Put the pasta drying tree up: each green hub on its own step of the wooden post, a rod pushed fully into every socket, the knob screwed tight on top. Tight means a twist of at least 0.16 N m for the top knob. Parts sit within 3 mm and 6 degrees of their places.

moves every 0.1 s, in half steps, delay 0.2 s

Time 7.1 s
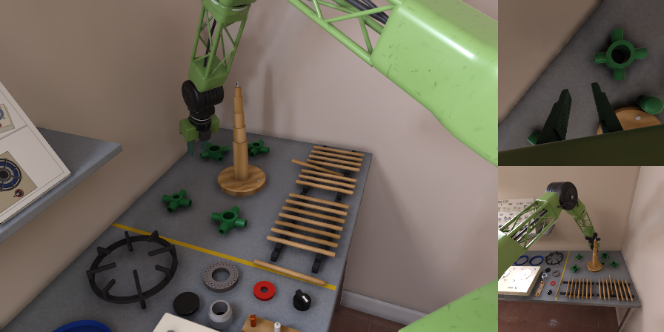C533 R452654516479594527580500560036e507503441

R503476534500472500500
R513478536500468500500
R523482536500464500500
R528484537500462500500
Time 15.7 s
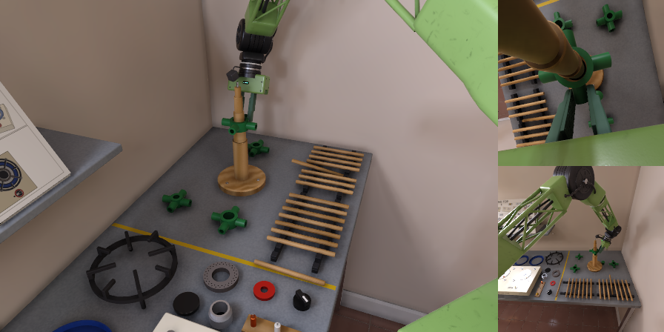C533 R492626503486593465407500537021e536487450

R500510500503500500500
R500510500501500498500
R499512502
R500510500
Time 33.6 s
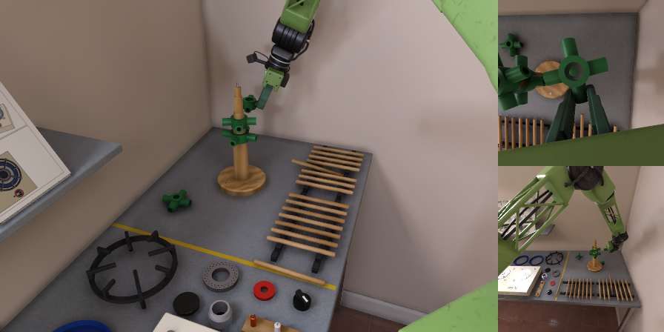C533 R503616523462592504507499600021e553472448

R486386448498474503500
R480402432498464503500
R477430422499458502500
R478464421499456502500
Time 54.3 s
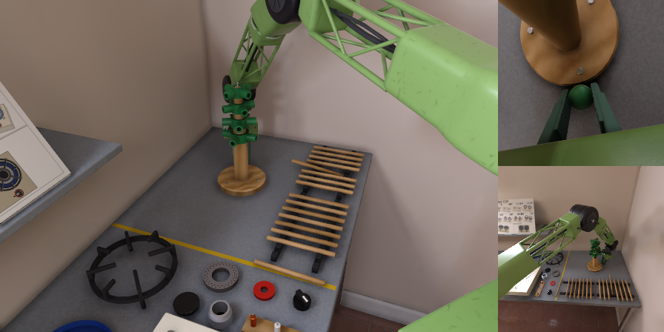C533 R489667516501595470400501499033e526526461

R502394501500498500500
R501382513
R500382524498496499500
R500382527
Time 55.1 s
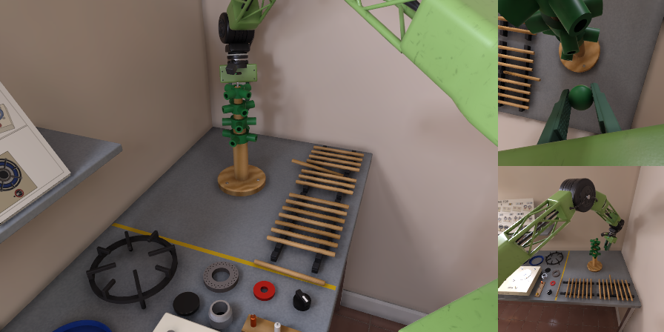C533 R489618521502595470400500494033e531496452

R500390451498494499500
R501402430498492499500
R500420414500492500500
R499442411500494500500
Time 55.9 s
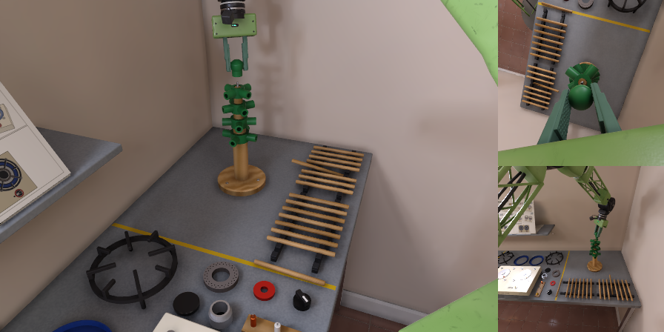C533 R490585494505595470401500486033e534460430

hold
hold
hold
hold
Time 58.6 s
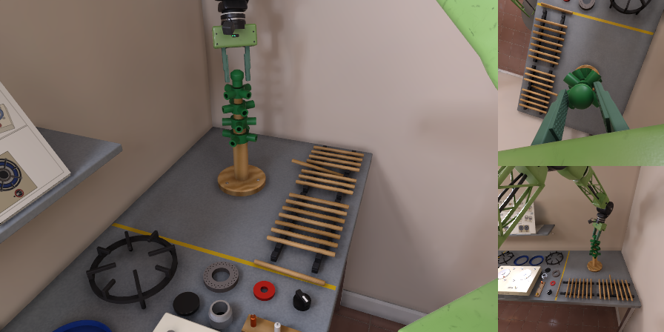C533 R490591493505595469401500486044e533463431

R502450521500506500500
R510448527502520501500
R521462530503536500500
R534486529503554500500
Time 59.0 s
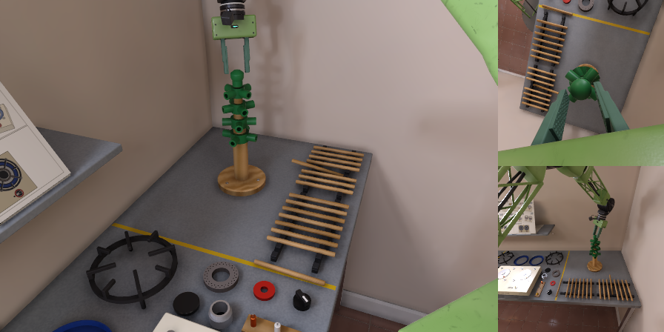C533 R490583496503595469401500490044e536460430

R544518524503562500500
R550542516503562500500
R551558507504560498500
R553570501504558498500
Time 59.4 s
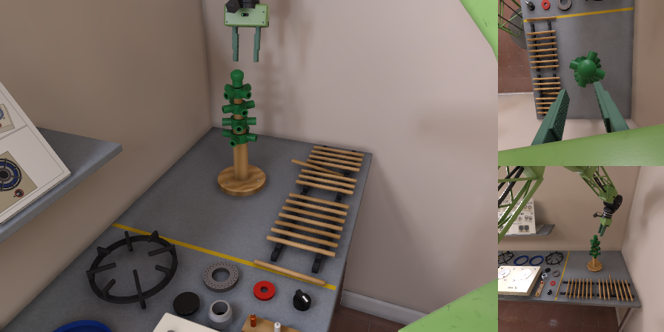C533 R498583502491596473405500531044e545457433

R556578498504554498500
R558582495504552498500
R556584493504550498500
R558586495502548497500
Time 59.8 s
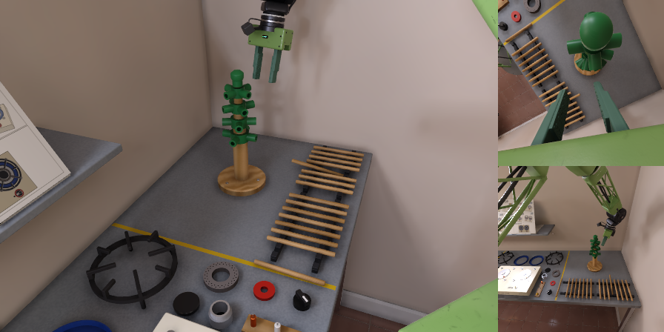C533 R510599502483597481427500569044e552458437

R560588496502546497500
R562588495503546495500
R564586496502546494500
R563586498501546496500
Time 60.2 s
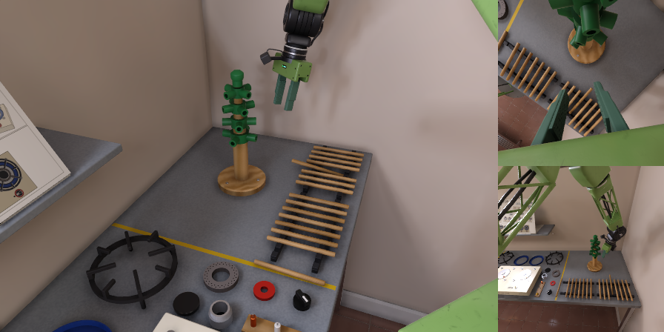C533 R523618501479597490458500591044e558464444

R564586499501546496500
R565584502502546494500
R566582503502548494500
R567582506500548493500
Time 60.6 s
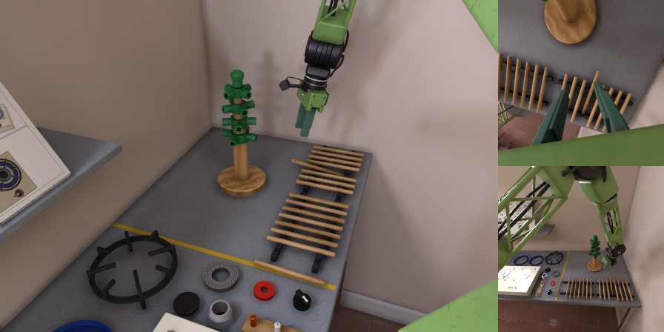C533 R538638501481598498493500600044e564474452

R563578508499544494500
R551568507499538494500
R534554507501528496500
R514542505501514498500
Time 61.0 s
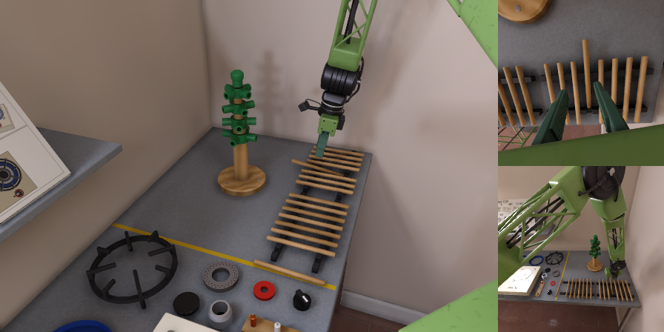C533 R552656503485599504528501596044e570486461

R502526501
R500512500
hold
hold
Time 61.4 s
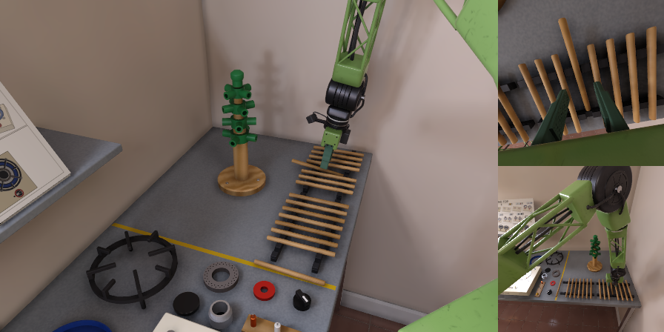C533 R555664503487599505537500593044e570492463

hold
R500498500500500500477
hold
R500500500
hold
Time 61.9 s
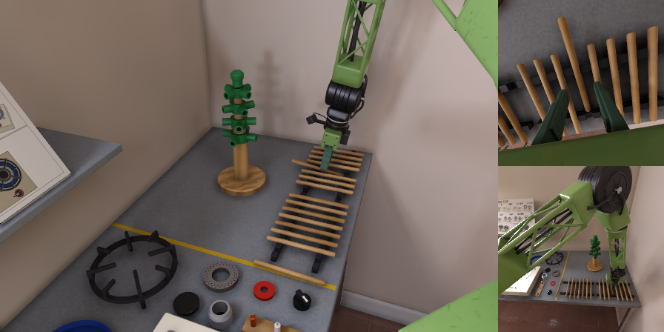C533 R555663503487599505537500593037e570491463

hold
hold
R497508500
R494522501
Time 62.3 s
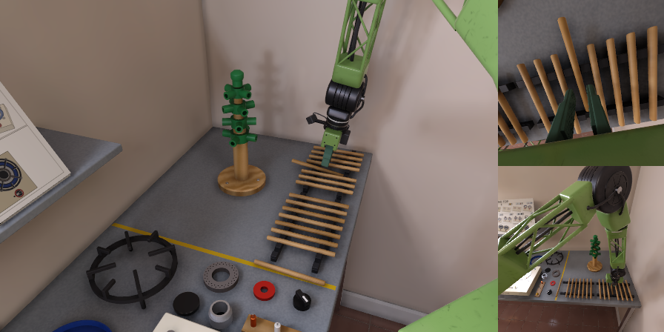C533 R555664503487599505537500593021e570491463

R494532501
R496534502
R496530502
R496524502
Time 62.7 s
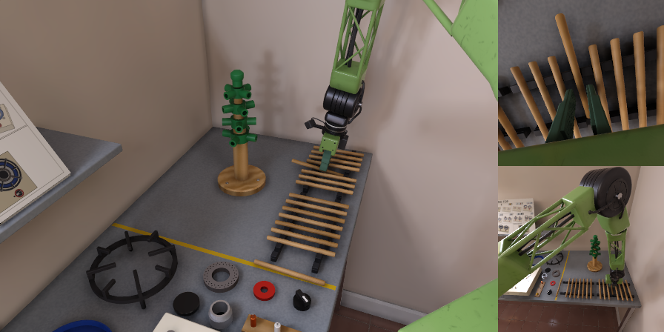C533 R554670504487599505537500593021e569497466

R499516502
hold
hold
hold
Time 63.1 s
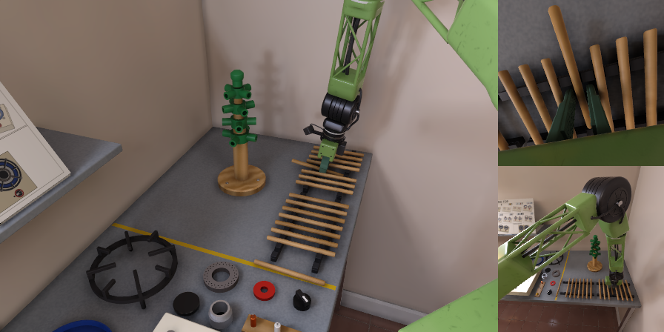C533 R553673504487599505537500593021e568500467

hold
R500500500500500500479
hold
hold
hold
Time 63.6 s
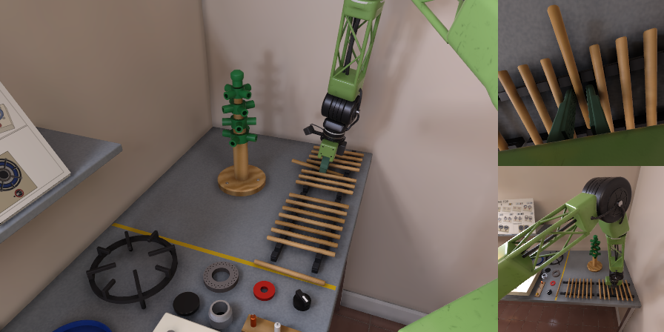C533 R553673504487599505537500593011e569500467

hold
hold
R500488500
R500468500
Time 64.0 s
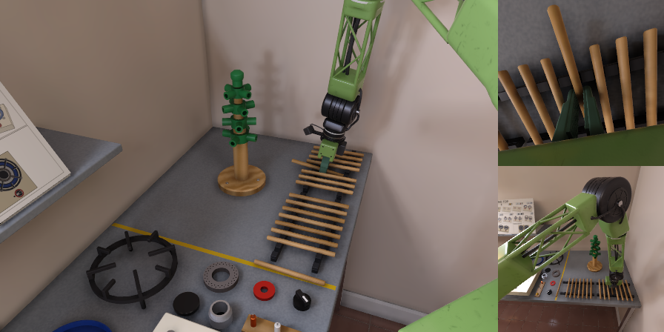C533 R553673504487599505537500593010e569500467

R493458503500494500500
R480464510500482500500
R462468522500466500500
R447464533500450500500
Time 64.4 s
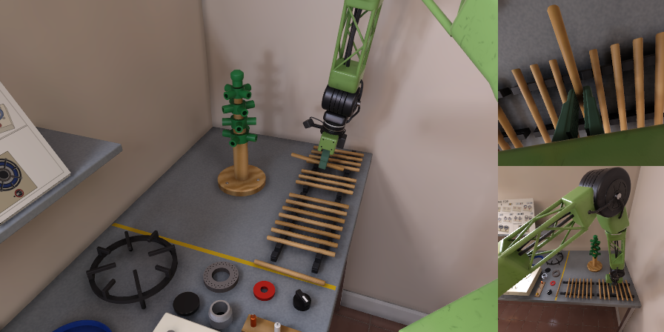C533 R551666505487599505531500595010e568494464

R438458542500440500500
R436458548499438502500
R441462551500436500500
R443464555502436497500
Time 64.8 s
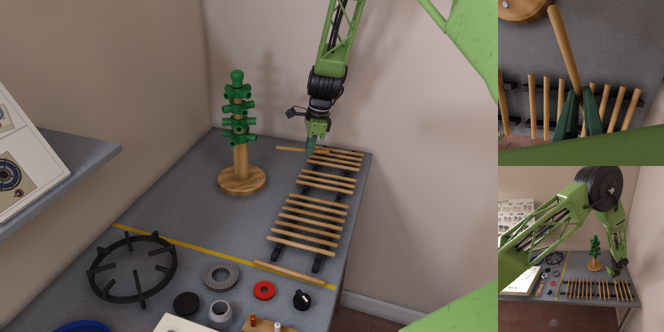C533 R538657514486599498488500599010e561493462

R442464557503438492500
R440462553505438489500
R434460544508438489500
R427456537509440491500
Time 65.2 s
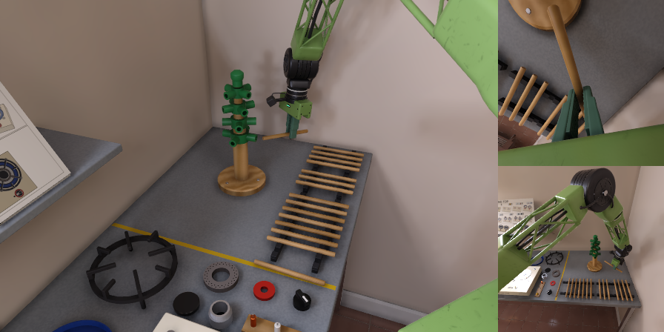C533 R525649526493600494442501581010e552495460

R426456531508442496500
R433460526507446497500
R447468516504460498500
R463480500503476500500
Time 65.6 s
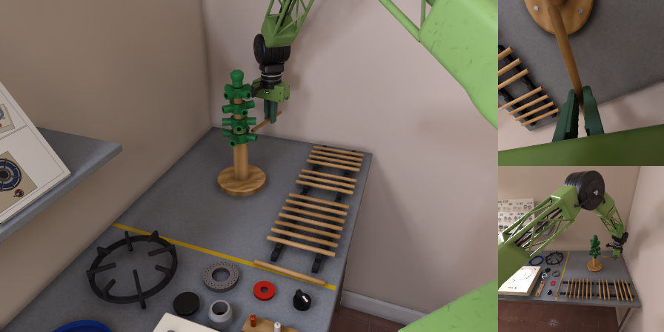C533 R510639533499600499412500548010e541495456

R480492493503488500500
hold
hold
hold
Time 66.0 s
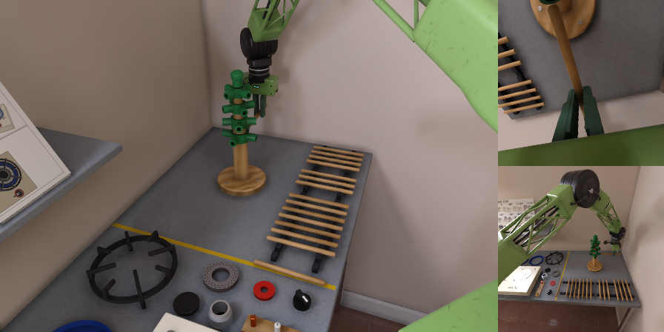C533 R504636533500600500407500537010e538494455

hold
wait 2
R498500496
R493500493
R493498490
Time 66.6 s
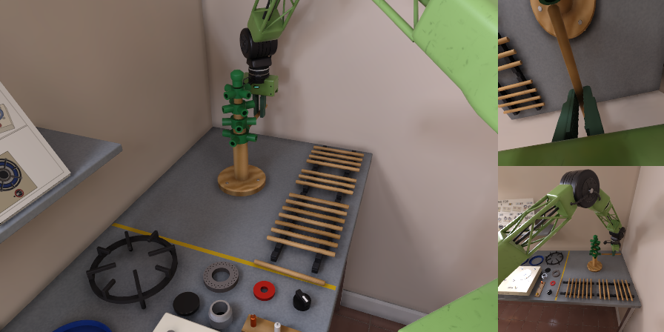C533 R504636533500600500407500537010e538494454

R495498489
R497500490
R497500490
R495500489
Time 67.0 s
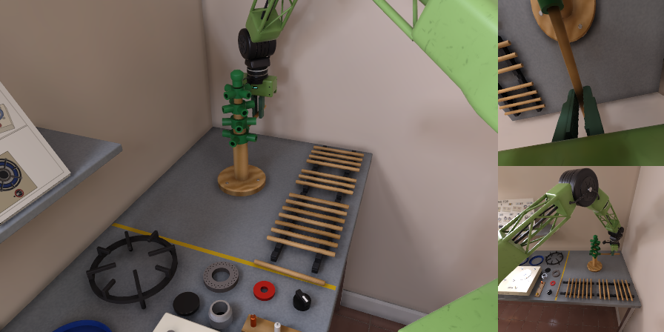C533 R503636530500600500407500537010e537493453

R495500489
R497500490
R497500490
R495500489
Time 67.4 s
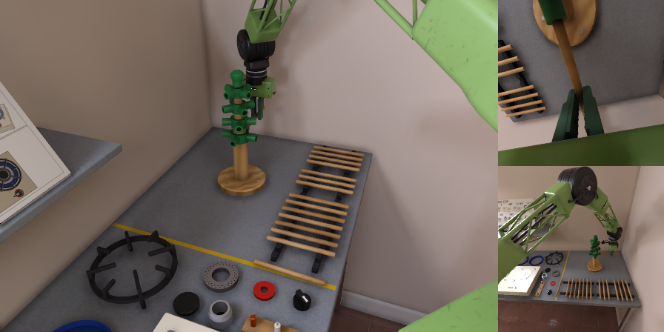C533 R502636528500600500407500537010e536492452

R495500489
R497500490
R497500493
hold
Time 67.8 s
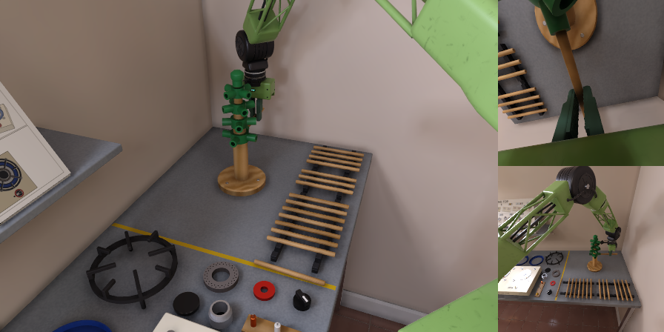C533 R501636526500600500407500537010e535491451

R500500497
hold
R500500500
hold
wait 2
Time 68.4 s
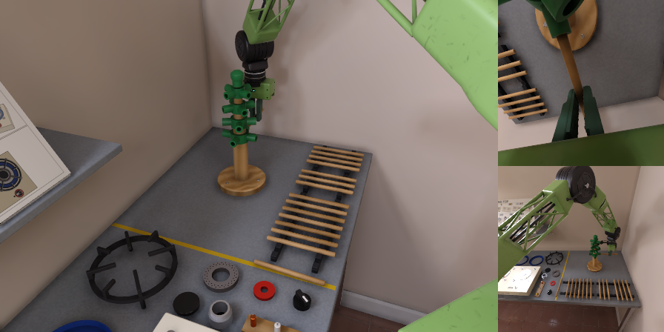C533 R501636526500600500407500537010e535491451

R500500500
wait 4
R500500500500500500510
hold
hold
hold
R500492500
